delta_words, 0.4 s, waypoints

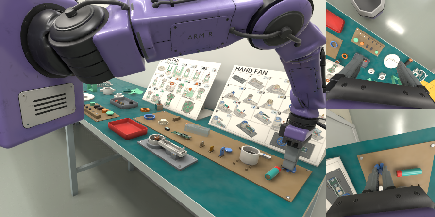R 401 320 532, 0 100 0, -73 0 -68, 15. L -406 13 969, 0 100 0, -91 0 42, 94. Base. Camera 342, 2 31 95, 100 -6 0

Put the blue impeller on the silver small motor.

R left 18 up 37 away 5 close 8 L right 0 B500500500
